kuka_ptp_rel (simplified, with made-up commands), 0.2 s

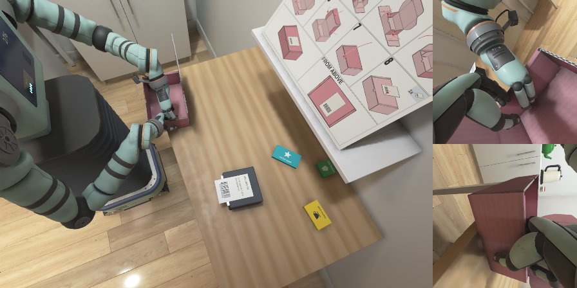R joints 4 22 -21 122 50 -69 -47, 410 -117 772, 60 -7 -80, 11 99 0, 7, tips 12 31 104, 18 51 105, 3 50 106. L joints 46 13 -46 97 71 -83 -12, 421 -92 818, 24 -4 -97, 11 99 -1, 24, tips 13 -20 105, 16 -56 104, 3 -58 104. Torso joints 229. Base. Camera 418 -537 1506, 15 36 -92, 93 -36 1

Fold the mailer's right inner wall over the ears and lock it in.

R: PTP_REL {A1 0.02, A2 -0.04, A3 -0.04, A4 0.08, A5 -0.07, A6 -0.07, A7 0.09}
R: GRIP(9.3)
R: SET_thumb({thumb_x -0.2, thumb_y -2.8, thumb_z -0.5})
R: SET_index({index_x 0.0, index_y 2.3, index_z -0.5})
R: SET_middle({middle_x -0.1, middle_y 3.8, middle_z -0.4})
L: PTP_REL {A1 -0.02, A2 0.02, A3 -0.04, A4 0.15, A5 -0.06, A6 -0.05, A7 0.12}
L: GRIP(26.3)
L: SET_index({index_x 1.0, index_y 0.1, index_z 0.8})
